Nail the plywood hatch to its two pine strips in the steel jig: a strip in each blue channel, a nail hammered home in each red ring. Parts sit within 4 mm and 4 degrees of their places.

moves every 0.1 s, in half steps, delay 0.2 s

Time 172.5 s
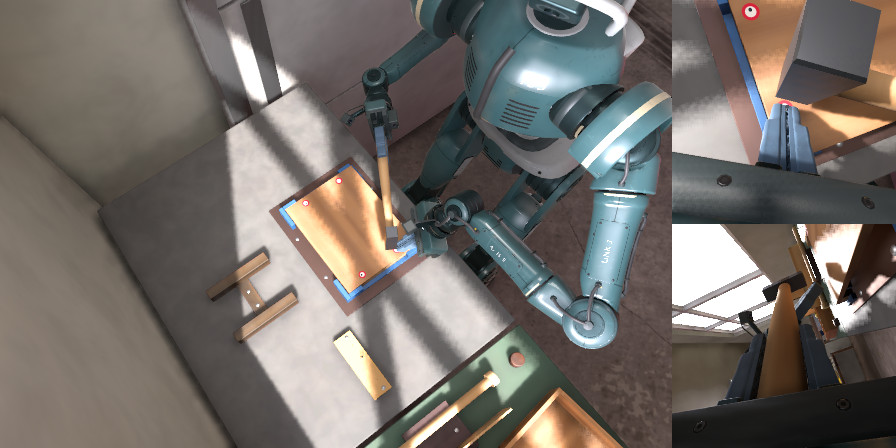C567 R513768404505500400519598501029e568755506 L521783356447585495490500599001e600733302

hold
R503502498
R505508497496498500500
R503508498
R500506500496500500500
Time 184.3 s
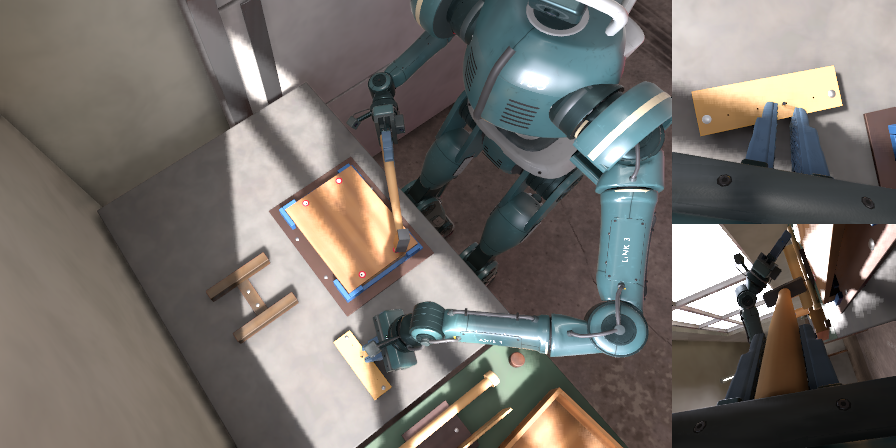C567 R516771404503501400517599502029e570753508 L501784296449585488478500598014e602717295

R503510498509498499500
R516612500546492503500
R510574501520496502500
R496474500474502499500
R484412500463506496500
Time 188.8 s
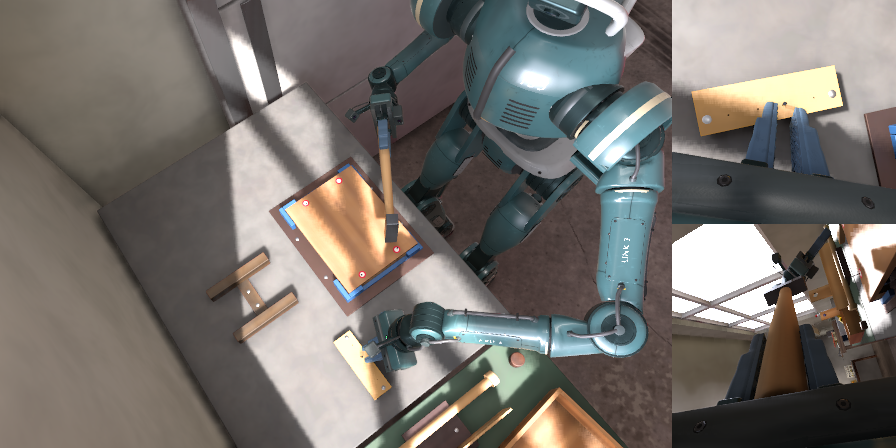C567 R513758404499487401517598487029e569752509 L501784296449585488478500598014e602717295

R502528503489502502500
R497502502490506499500
hold
hold
hold
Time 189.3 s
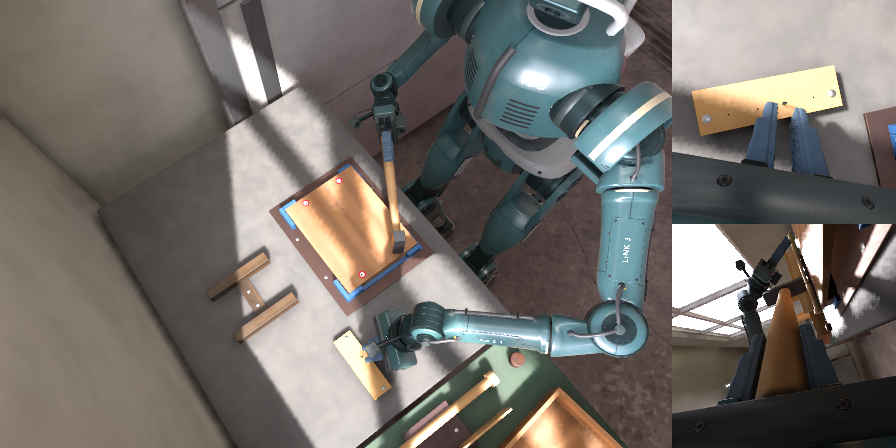C567 R517774405501501400516599501029e569752508 L501784296449585488478500598014e602717295

R495482503497500499500
R490452503486502499500
R481404499468504497500
R480398498466506497500
R503516498514496501500e472488528
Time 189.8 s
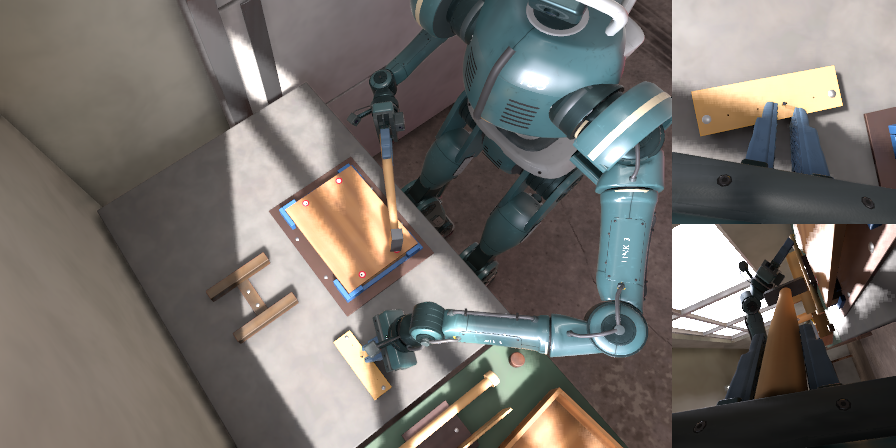C567 R515767405500496400517599496029e570752508 L501784296449585488478500598014e602717295

R529634502556488505500e435474556
R519590505527494503500e477492520
R497472502468504497500e541518467
R480404498459508496500e538516469
R478390499462506499500e524512477
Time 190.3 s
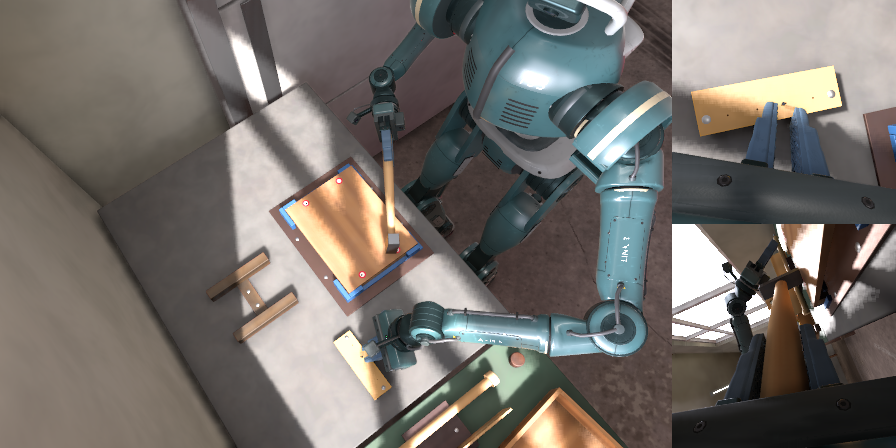C567 R516773405502505400517598505029e567751512 L501784296449585488478500598014e602717295

R503516501513496502500e481492518
R529636502556488505500e444478544
R518588503527494503500e481492515
R493462500467504498500e543520466
R476386498456510496500e538516469
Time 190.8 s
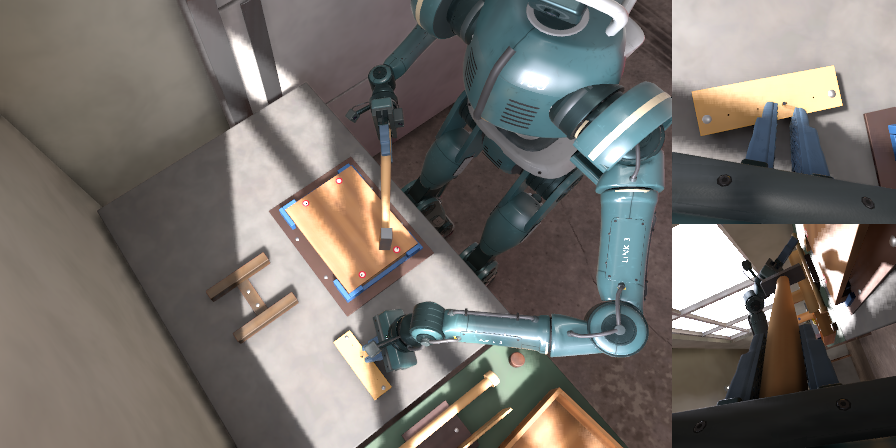C567 R517773405504509400515598509030e564750513 L501784296449585488478500598014e602717295

R476368498457508497500e525512476
R504512500513496502500e481490518
R533662502563486505500e436476549
R526644506544490504500e466490525
R506534503489500502500e532516475
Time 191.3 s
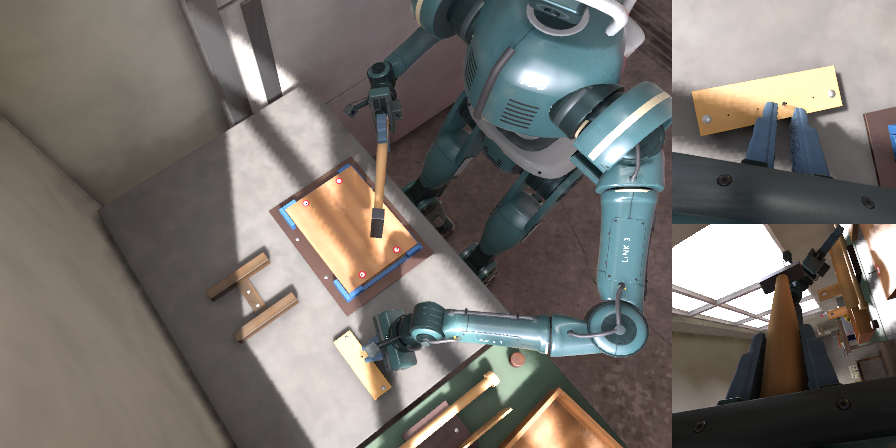C567 R515765405501501400517599501029e561749516 L501784296449585488478500598014e602717295

R498504501492506498500e523508484
R498500501502502499500e502498503
R498500501504498500500e498498504
hold
hold
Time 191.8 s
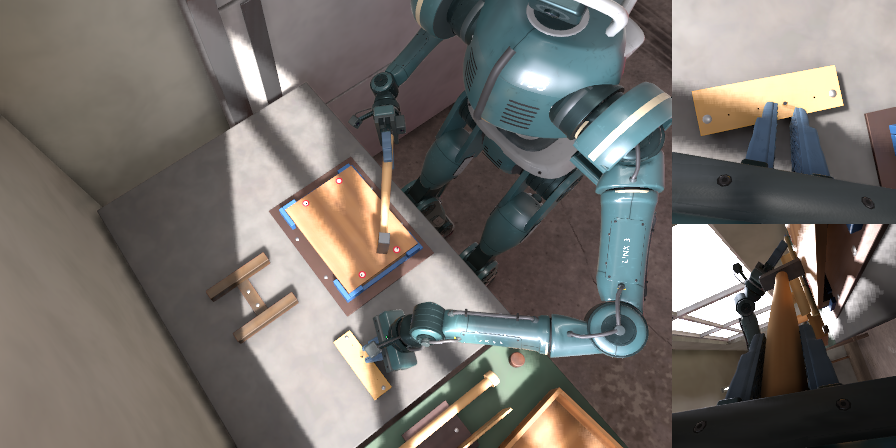C567 R516774405501503400516599503029e566751512 L501784296449585488478500598014e602717295

R498508501496500498500
R497512502493500495500
R495510503493500495500
R494508501495500496510
R496502500499500498506
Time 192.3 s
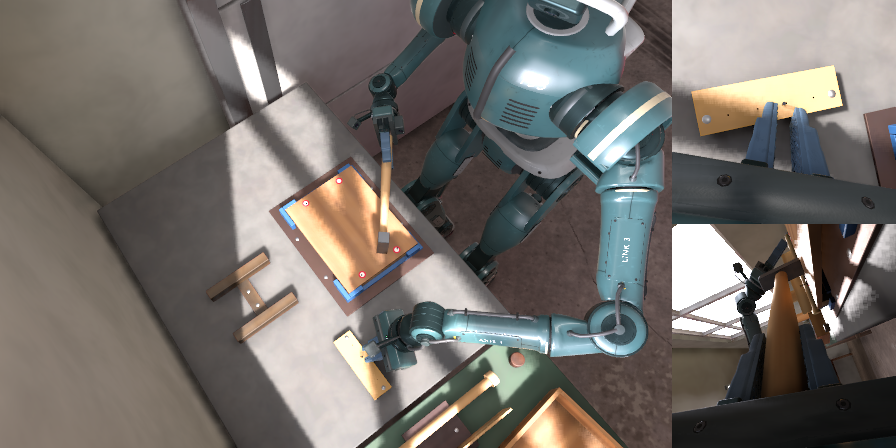C567 R516776406502500400519598500029e567753509 L501784296449585488478500598014e602717295

R498498501
hold
hold
R499500498504500500500
R499498498509498499500
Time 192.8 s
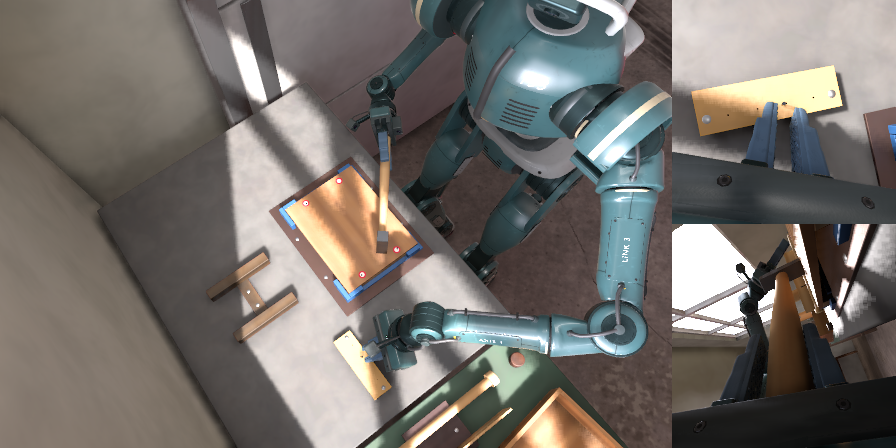C567 R515776406502499400520598499035e566753509 L501784296449585488478500598014e602717295

hold
R500500500503500501500
R496502500503508501500
R491502501503516501500
R493502500503512501500
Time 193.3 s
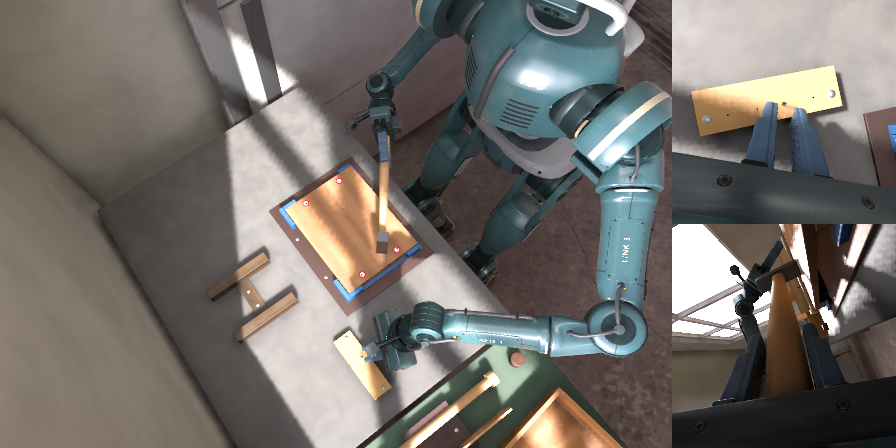C567 R515776406502503400520598504035e565752511 L501784296449585488478500598014e602717295

hold
R498500501496502500500
R498498501489504502500
R500498500492506502500
R500500500499508503500
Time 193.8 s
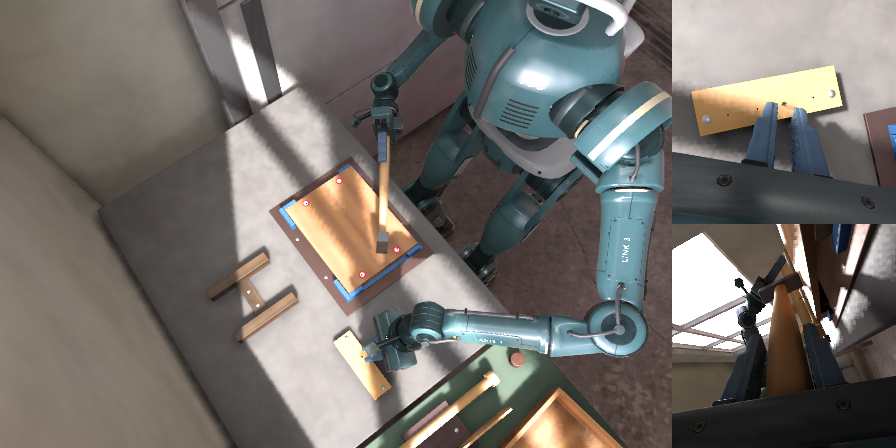C567 R513777406494502400520598501035e570752508 L501784296449585488478500598014e602717295

hold
R500502500501502502465
R501504502
R501506502
hold
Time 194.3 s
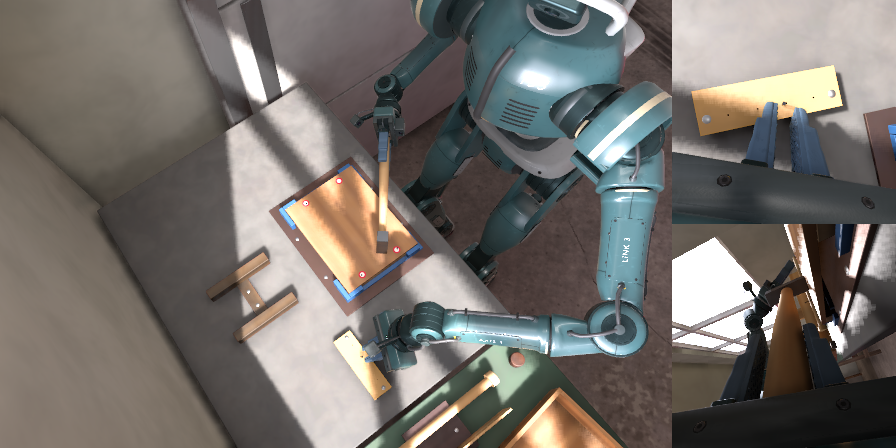C567 R514777406490501400517598499029e573752507 L501784296449585488478500598014e602717295

hold
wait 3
R500502500
hold
hold
R500500500502500499500
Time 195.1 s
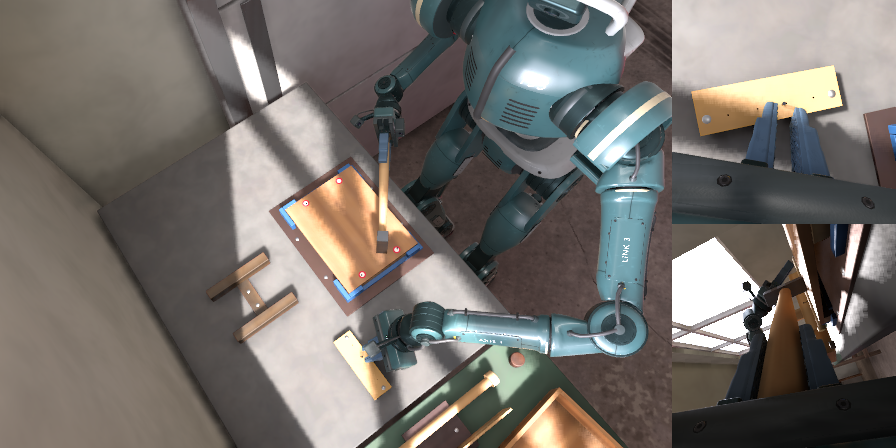C567 R514778406490500400518598499029e573752506 L501784296449585488478500598014e602717295

hold
R500498500
R500476500
R500456500
R502462499
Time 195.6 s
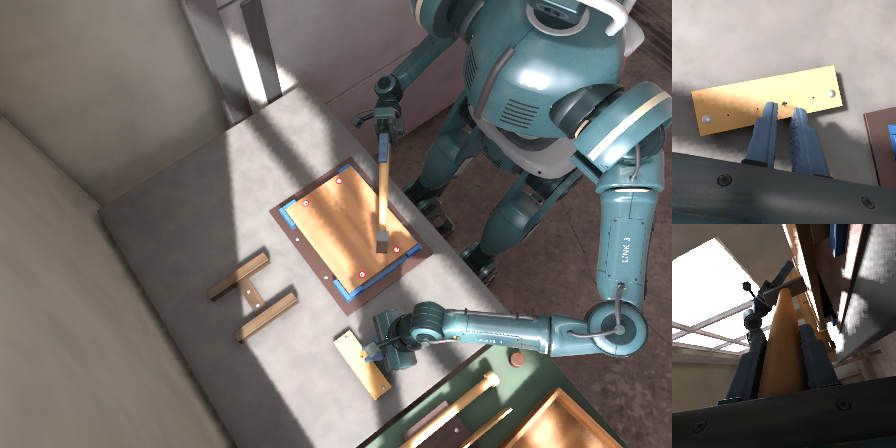C567 R514777406490501400518598500029e572751508 L501784296449585488478500598014e602717295

R501480497
R501488495493486500500
R502488492493474500500
R506486494490482499500
R506474499483498498500
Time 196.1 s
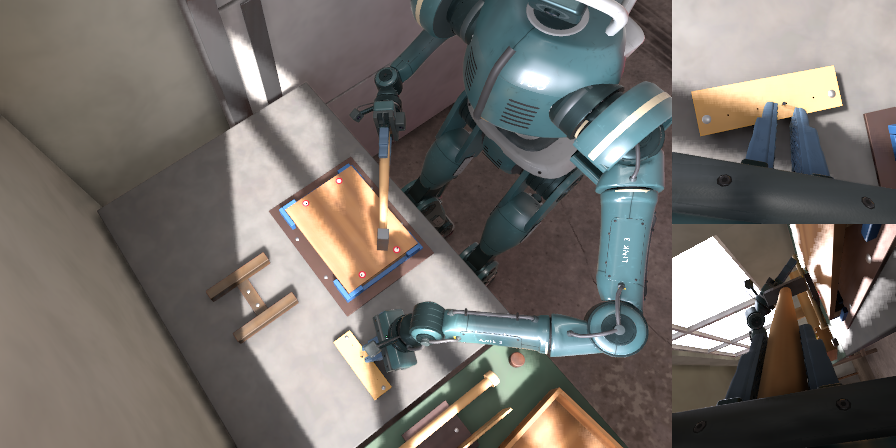C567 R514771405494503400518598502029e569750511 L501784296449585488478500598014e602717295

R499426498471504498500
R490406499469504499500
R503518498514496501500e475490521
R520638502558490504500e436478544
R512592505527496503500e476496514
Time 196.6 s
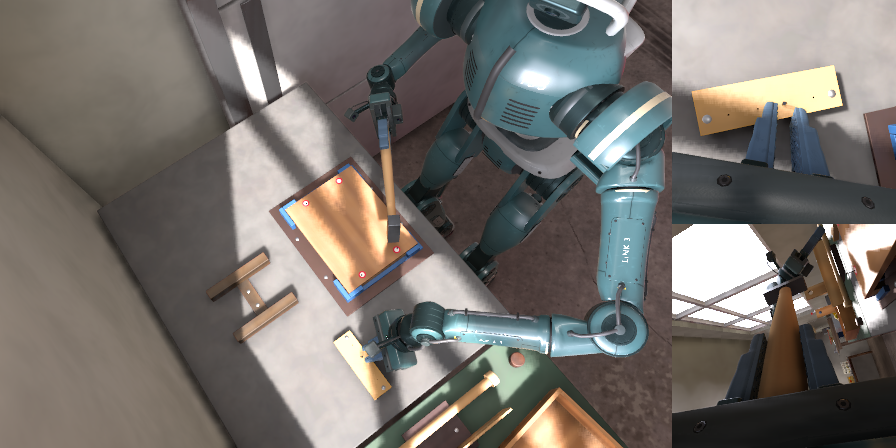C567 R514758405501489401519598490029e565751512 L501784296449585488478500598014e602717295

R495476503471504498500
R485404502461506497500
R484386500467504498500
R504518500519498501500
R523650500563492505500
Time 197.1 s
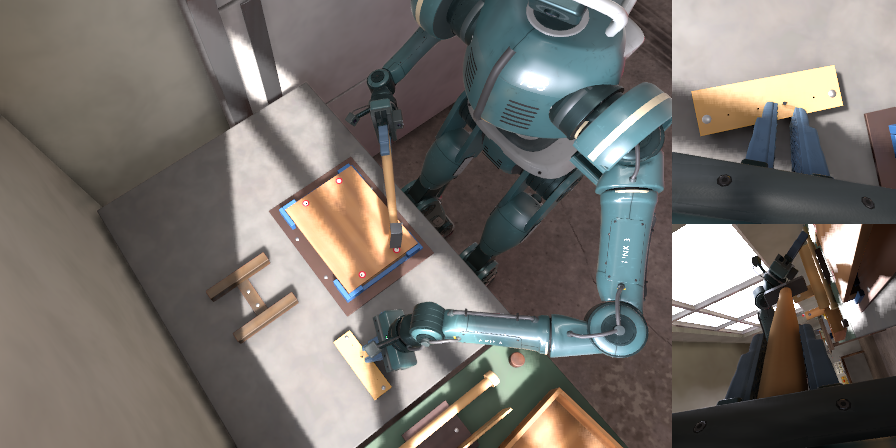C567 R514760405501488401519598489029e567752510 L501784296449585488478500598014e602717295

R516624504539494503500
R502532503491500501500
R497502502491504501500
R498508504
hold
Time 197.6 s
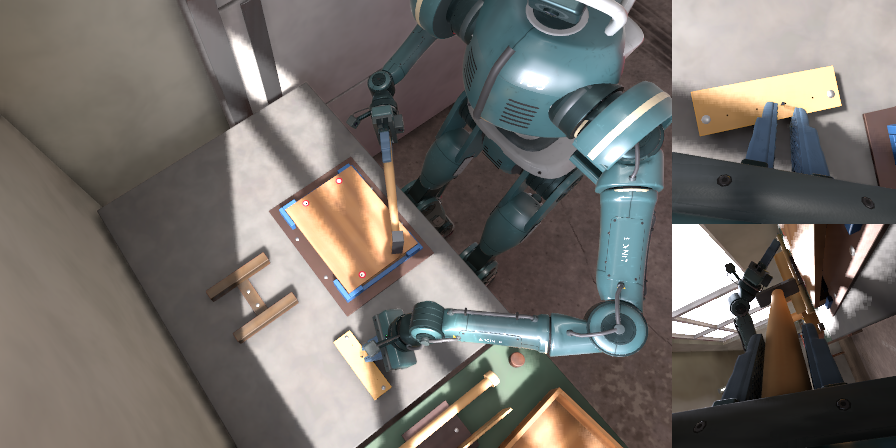C567 R516774404503501400518598502029e565752511 L501784296449585488478500598014e602717295

hold
R497484502499500498500
R492450502487502498500e502496503
R486390499467504498500e514500492
R486378499459504496500
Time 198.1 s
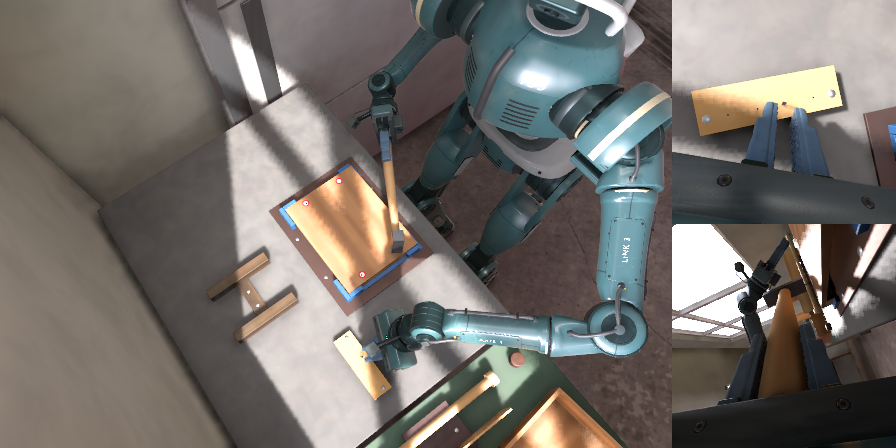C567 R515772405502502400518598502029e564751513 L501784296449585488478500598014e602718295

R503510498510498501500
R523656500563490505500
R516616504536494502500
R497480502471502498500
R484398500454508497500e540516472
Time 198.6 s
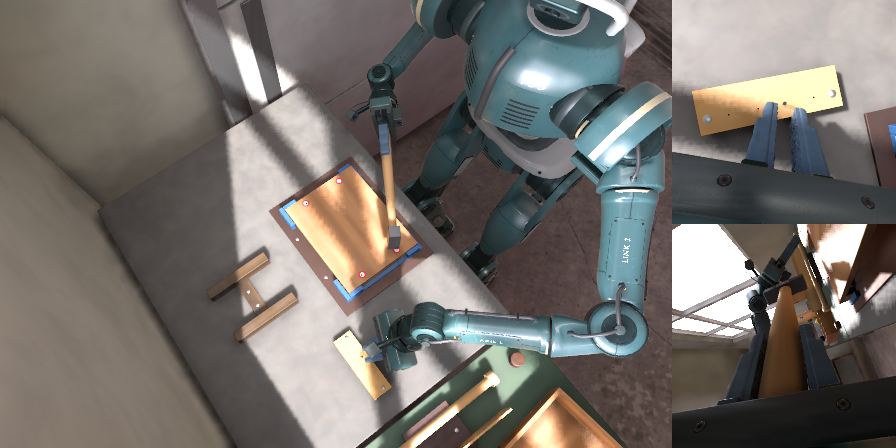C567 R516773405504511401517598511034e561750515 L501784296449585488478500598014e602717295

R481368499460506498500e516506488
R500502500513498502500
R523658500568490505500
R519646505548492502500
R503538505491500501500
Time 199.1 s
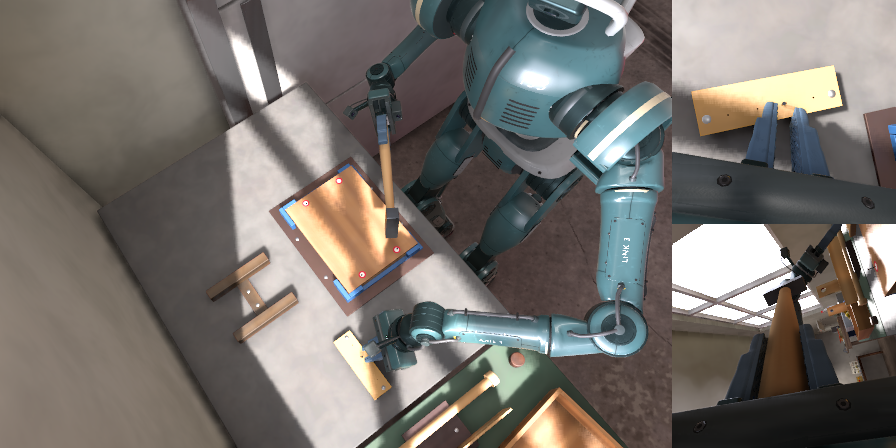C567 R515765404502501400518598501029e558748517 L501784296449585488478500598014e602717295

R498504504486504499500
R499506503
hold
hold
R497482502497502499500
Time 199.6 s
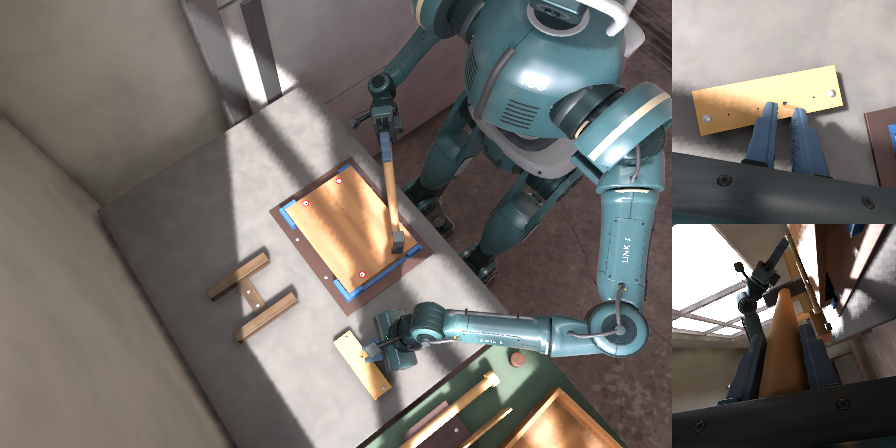C567 R516774405503501400518598502029e564752512 L501784296449585488478500598014e602717295

R492448502487502498500
R487392501467504498500
R486380499461504497500
R503516498514496501500e471488521
R522656501563490505500e421472551
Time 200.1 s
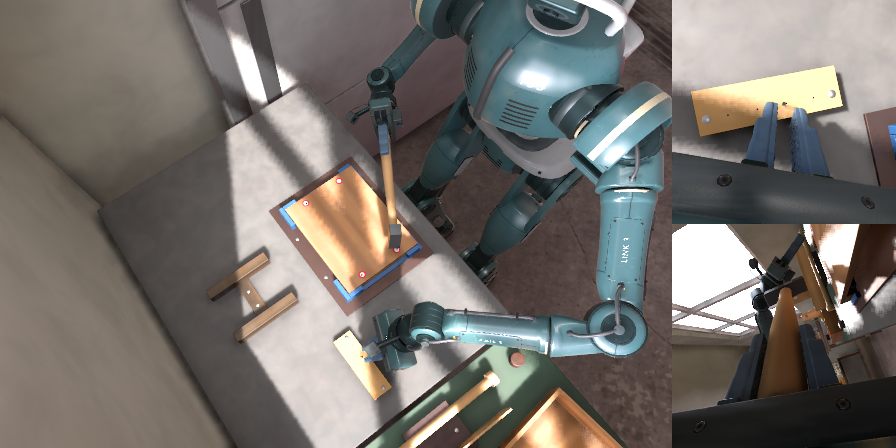C567 R514759405500489401519598489029e566751511 L501784296449585488478500598014e602717295

R513608506532494503500e471492517
R497472502469504499500
R484394500454508497500
R481376499461506497500
R503520501519496501500
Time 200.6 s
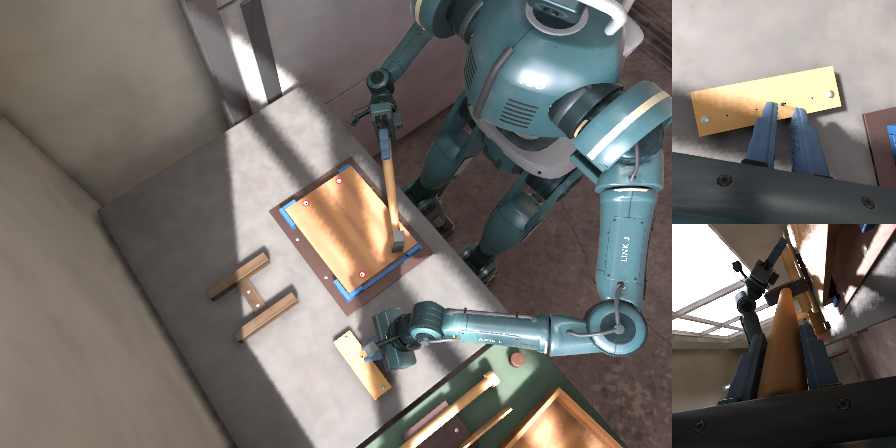C567 R515767405501495400519598495029e565751512 L501784296449585488478500598014e602717295

R524658502566490506500e423472551
R516608504533494504500e467492519
R497474502469502499500e547522466
R482396501456508496500
R481378499461506497500
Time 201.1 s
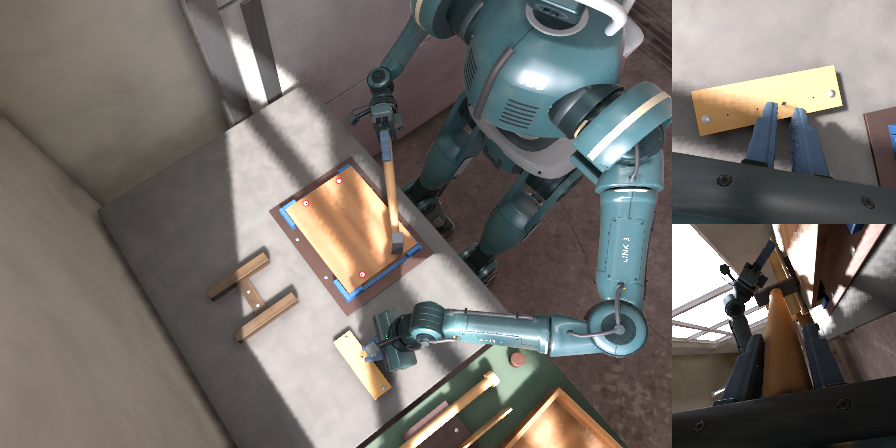C567 R516772405504503400518598504029e562750514 L501784296449585488478500598014e602717295

R504520500517498502500
R524660502568490505500e421472551
R517634506543494503500e454490524
R500532504489502502500e530518476
R497502502488504500500e530512480
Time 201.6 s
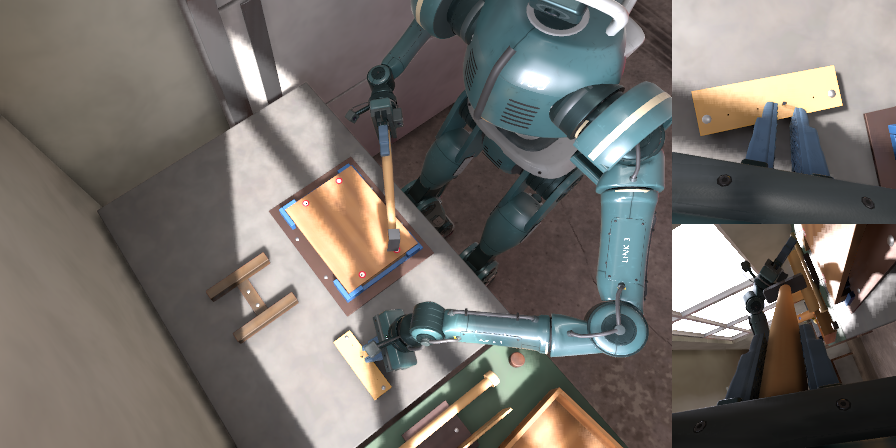C567 R516775405505512401517598512036e557749517 L501784296449585488478500598014e602718295

hold
hold
R499510503
R499504503505500501500
R494482506497502499500
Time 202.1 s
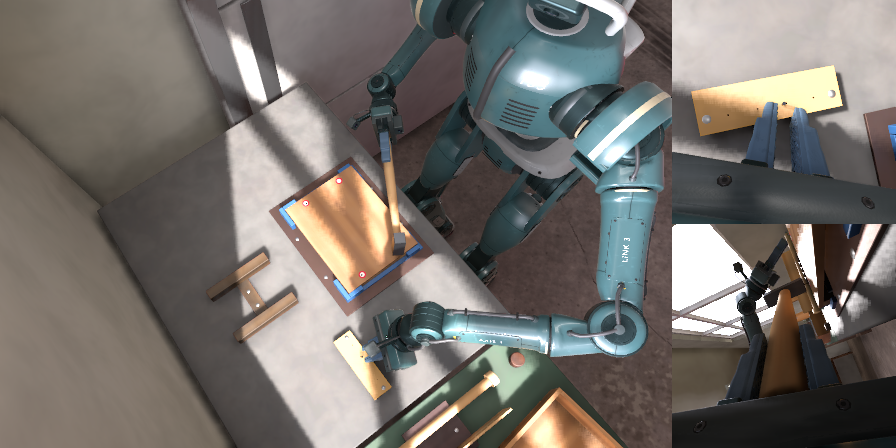C567 R516775405503501400518598502029e562751513 L501784296449585488478500598014e602717295

R489450509486504496500
R484392505465504495500
R486378499461504497500
R505516497514498501500
R523656500562490503500e425474546
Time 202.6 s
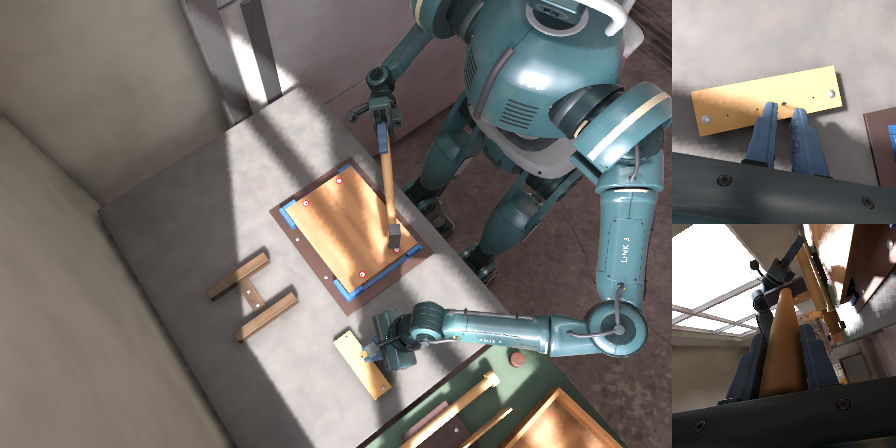C567 R513764406500492400520598493029e564750514 L501784296449585488478500598014e602717295

R514608504532494503500e465492516
R495474503469502499500e545524467
R484394500454508497500e551518468
R483376498462506499500e524508486
R503518501517496502500e474486522
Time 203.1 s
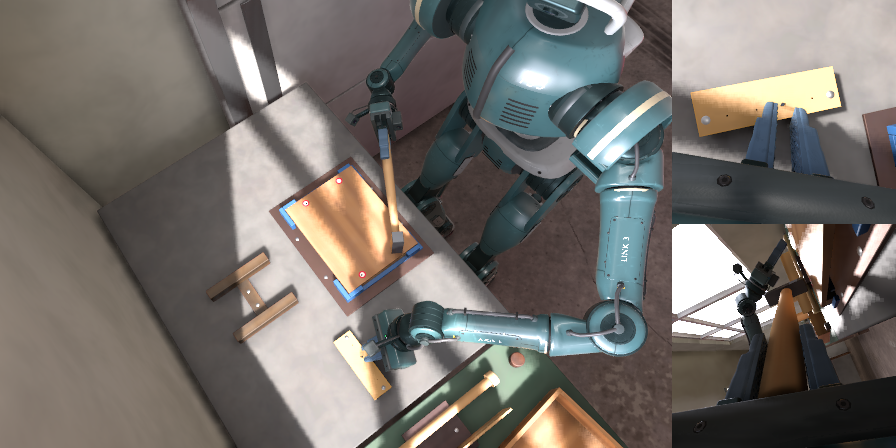C567 R514768406501495400520598496029e564750514 L501784296449585488478500598014e602717295

R523658503565490504500
R516608504532494503500
R497472502469502499500
R482392501454508497500
R481376499461506497500
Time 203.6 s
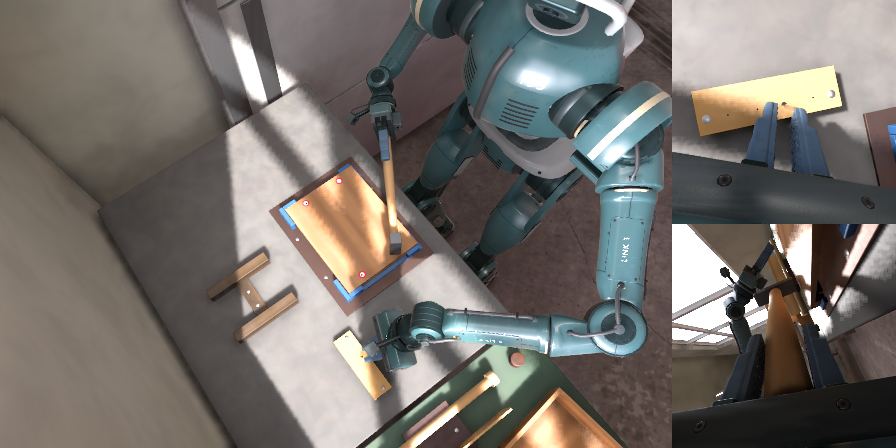C567 R515773406503503400519598504029e562750515 L501784296449585488478500598014e602717295

R504520500517496502500e468482525
R526662501566490506500e418470550
R516634504543494503500e460492519
R502530503491502501500
R498500504488504500500
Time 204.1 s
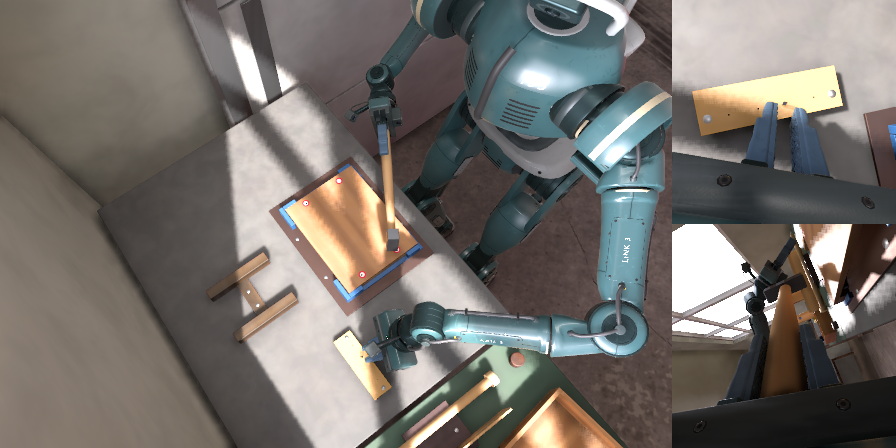C567 R516776406504511401518598512036e556748518 L501784296449585488478500598014e602717295

R499508503
hold
hold
R498482504497500502500
R491448505485500502500
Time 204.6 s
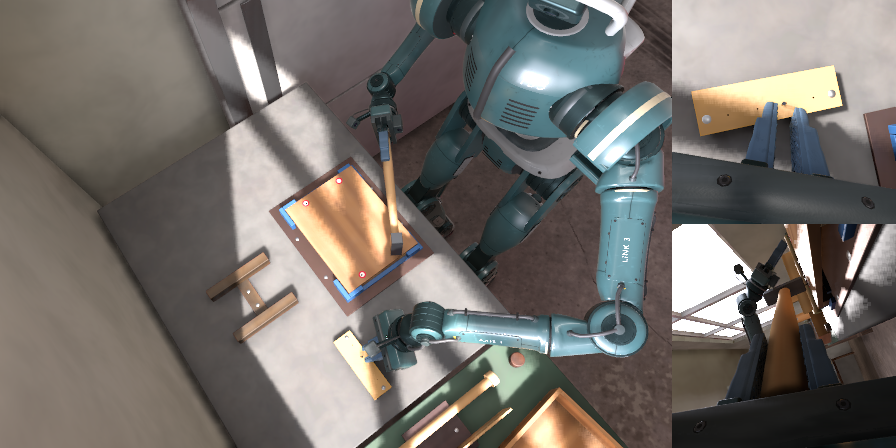C567 R515775406502501400519598502029e561750514 L501784296449585488478500598014e602717295

R485392502468502500500
R486380499462504499500
R506516499513498502500e476488518
R523656500560490504500e426472543
R515608505532494503500e470494513
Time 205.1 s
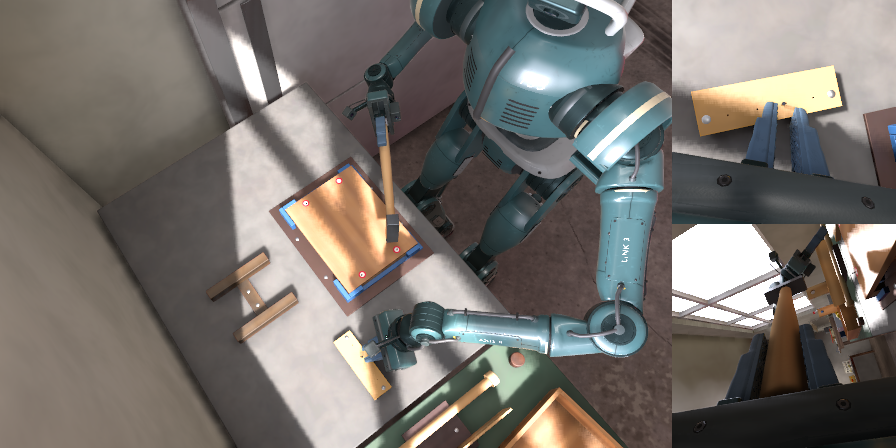C567 R513757406501487401518597487029e561749516 L501784296449585488478500598014e602717295

R497472502469502499500e550526466
R482394501454508497500e552520470
R481376499461506497500e523506487
R503520501517496502500e474484522
R524662502566490506500e426472540
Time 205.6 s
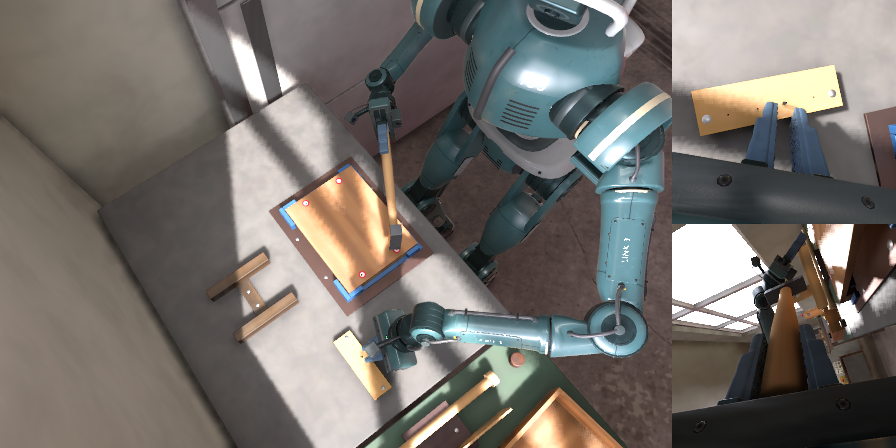C567 R513760406501487401518597487029e563750514 L501784296449585488478500598014e602717295

R516634504541494504500e464494514
R502530503491502501500e534522475
R497500502488504500500e531514482
R499506503
hold
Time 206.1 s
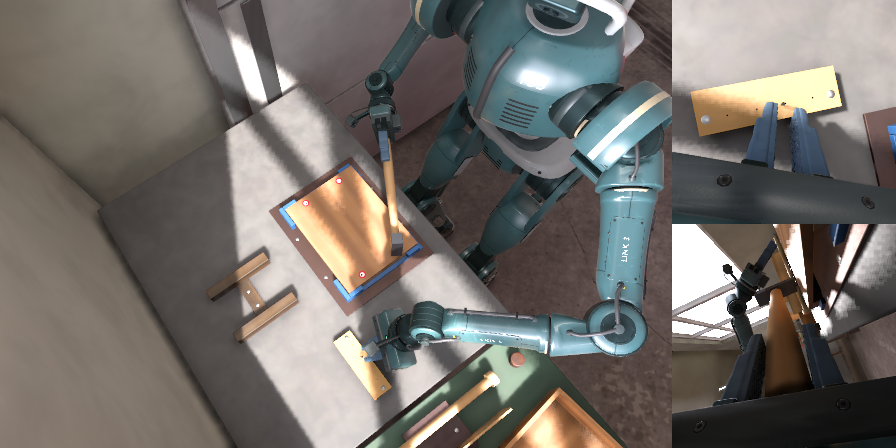C567 R515776406503502400517598502029e560750515 L501784296449585488478500598014e602717295

hold
R498484504497500499500
R492452507486502496500
R488400503470502496500
R487390501466502497500
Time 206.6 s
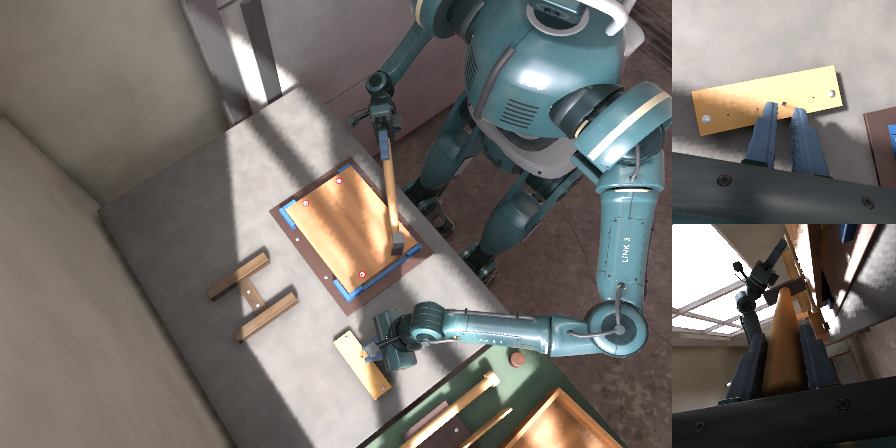C567 R515774407503501400518598502029e560749516 L501784296449585488478500598014e602717295

R503514498512498500500
R521644500556492505500
R514598504529496502500e469494514
R497474502471504498500e535518477
R485402502459506496500e543514478
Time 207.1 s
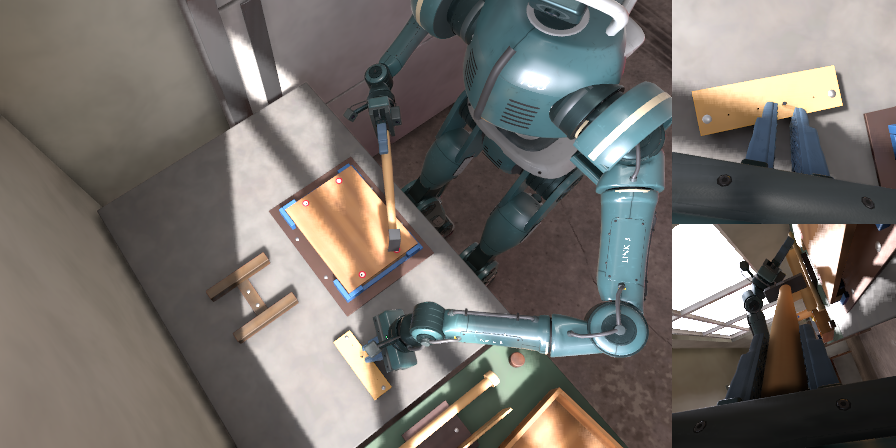C567 R515775407505509401518598510033e557748518 L501784296449585488478500598014e602717295

R484386500467504498500e522504490
R503518501517498502500e475484521
R521644500559492505500e433476536
R514598504529494502500e476498507
R497476502471502498500e548526467
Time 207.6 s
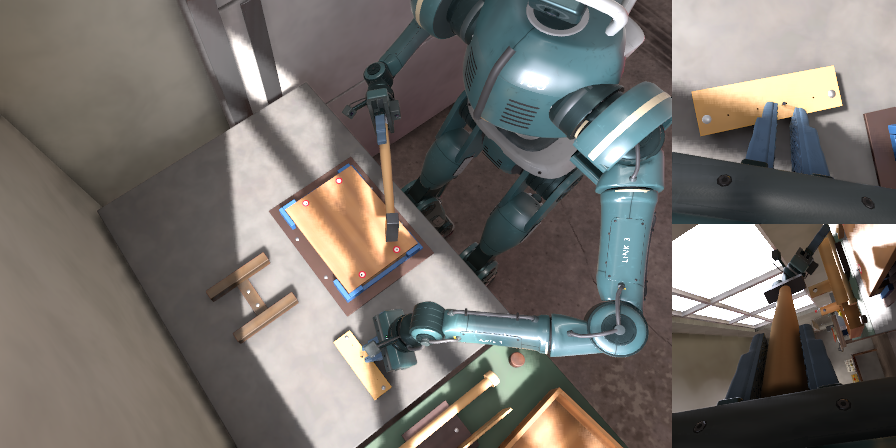C567 R514769407503503400519598503029e554746520 L501784296449585488478500598014e602717295

R484402500459508496500e546516476
R483386498467504498500e524504493
R503518501517496502500
R522648501560492504500
R515622505537496504500
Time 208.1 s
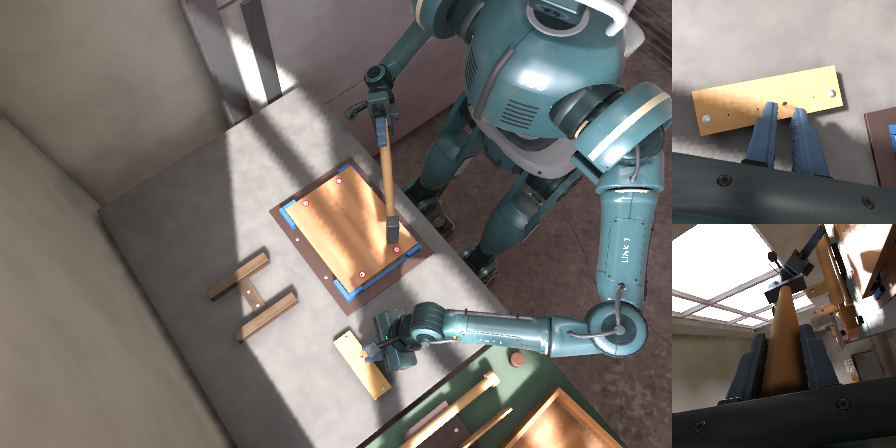C567 R513759407502488401519598489029e559748517 L501784296449585488478500598014e602717295

R502530503491502501500
R497500502490502499500
hold
hold
hold
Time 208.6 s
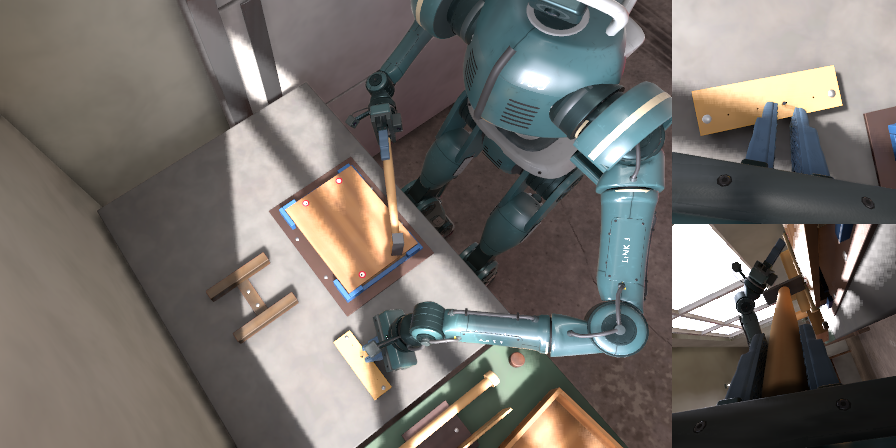C567 R515776407504501400518598502029e560750515 L501784296449585488478500598014e602717295

R498484504497502499500
R494454506486502499500
R489400502468502497500
R487388498466502497500e510502497
R503516498512496500500e466486522
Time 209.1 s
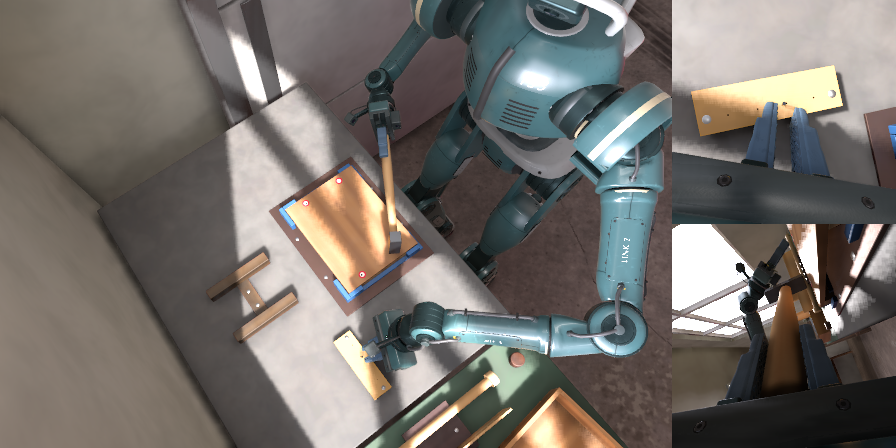C567 R514770408503497400519598498029e561749516 L501784296449585488478500598014e602717295

R520644502556492505500e434476534
R512598505527496503500e480498505
R496474500471502498500e546526468
R484402500459506496500e544516477
R484386500467504498500e524504493
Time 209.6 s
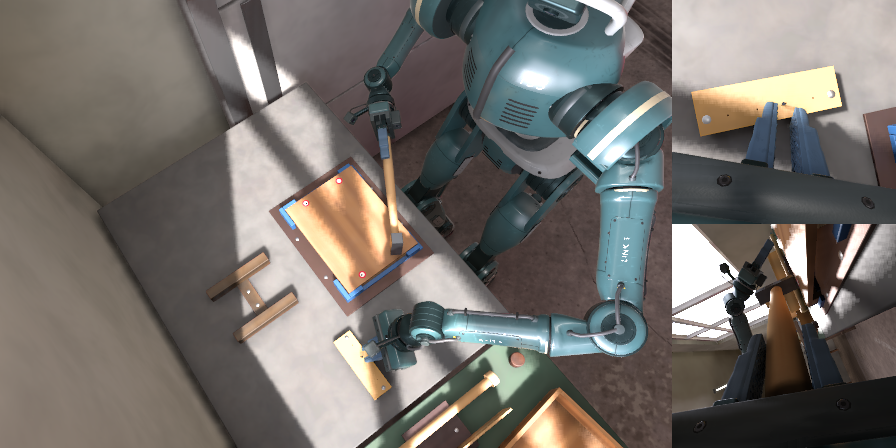C567 R515774408505502400519598503029e558748517 L501784296449585488478500598014e602717295

R503518501517498502500e477484520
R521644500559492505500e435476535
R513598502529496502500e477498509
R495476503471504498500e547526470
R485402502459506496500e546516476
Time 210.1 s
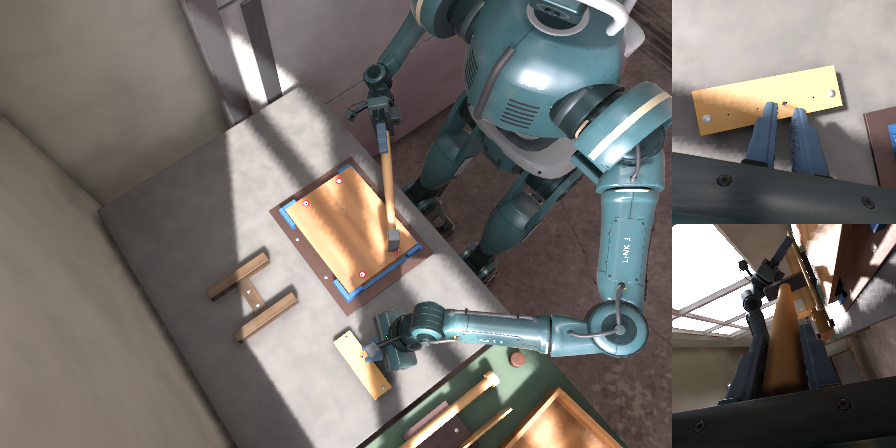C567 R515776407506509401518598510033e555747519 L501784296449585488478500598014e602717295

R486386499467504498500e523502491
R502516499517496502500e475484521
R520648502560490504500e430476536
R515622505537496504500e468496512
R502530503491502501500e534522475
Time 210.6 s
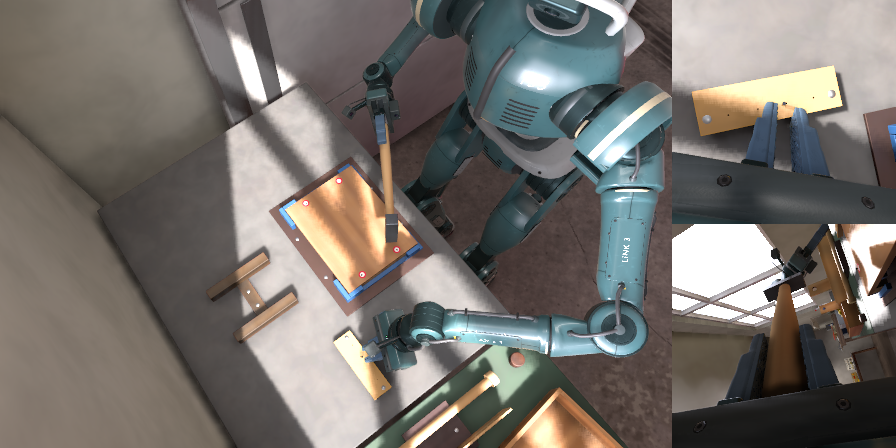C567 R514770407504503400519598504029e553745521 L501784296449585488478500598014e602717295

R497500502490504499500e526512485
hold
hold
hold
R498484504498498501500
